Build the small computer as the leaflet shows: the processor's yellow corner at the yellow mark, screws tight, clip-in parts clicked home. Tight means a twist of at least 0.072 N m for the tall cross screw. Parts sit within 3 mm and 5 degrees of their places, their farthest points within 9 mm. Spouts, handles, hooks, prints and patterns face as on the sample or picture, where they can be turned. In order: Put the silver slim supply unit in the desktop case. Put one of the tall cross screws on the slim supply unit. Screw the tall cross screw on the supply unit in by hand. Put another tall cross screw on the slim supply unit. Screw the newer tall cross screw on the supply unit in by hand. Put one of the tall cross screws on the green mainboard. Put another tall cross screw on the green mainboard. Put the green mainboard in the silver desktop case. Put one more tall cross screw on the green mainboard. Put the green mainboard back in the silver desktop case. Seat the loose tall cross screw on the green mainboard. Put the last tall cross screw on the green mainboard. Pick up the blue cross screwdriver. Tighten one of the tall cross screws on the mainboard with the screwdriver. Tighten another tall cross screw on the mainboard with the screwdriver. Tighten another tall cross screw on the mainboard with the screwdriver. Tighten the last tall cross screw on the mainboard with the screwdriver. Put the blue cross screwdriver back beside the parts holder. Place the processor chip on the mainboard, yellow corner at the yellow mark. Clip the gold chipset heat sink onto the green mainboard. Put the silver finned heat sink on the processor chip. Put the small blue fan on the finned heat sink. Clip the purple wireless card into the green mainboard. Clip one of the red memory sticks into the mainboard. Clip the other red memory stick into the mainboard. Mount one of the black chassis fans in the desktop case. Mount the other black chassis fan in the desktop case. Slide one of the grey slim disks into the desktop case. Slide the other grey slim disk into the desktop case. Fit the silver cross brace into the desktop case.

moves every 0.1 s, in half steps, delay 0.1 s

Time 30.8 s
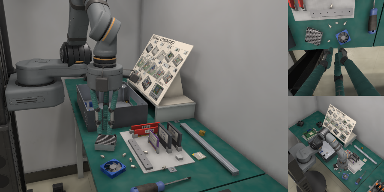C520 R475588412499600499588501453018e451483455

hold
hold
hold
hold
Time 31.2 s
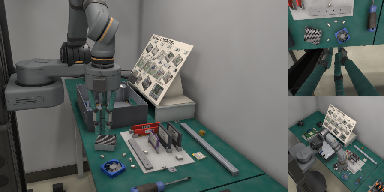C520 R474588411499600499588501452018e451483454

R509514507500492500500
R520532513500482500500
R535552523500472500500
R544564530500464500500
